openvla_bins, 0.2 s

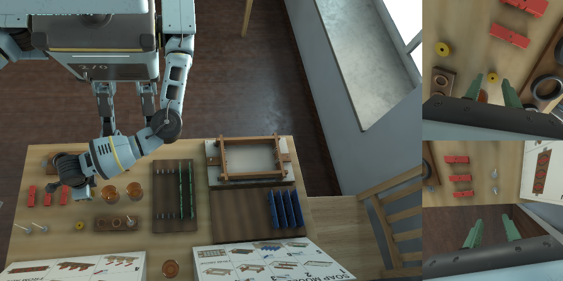R -648 227 880, -11 45 88, 28 87 -41, 42. L -432 181 1072, -10 45 89, -19 -88 43, 42. Base. Camera 1914, 11 -45 -88

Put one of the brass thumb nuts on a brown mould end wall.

128 128 128 128 128 128 97 127 134 138 128 128 128 97 128 128 128
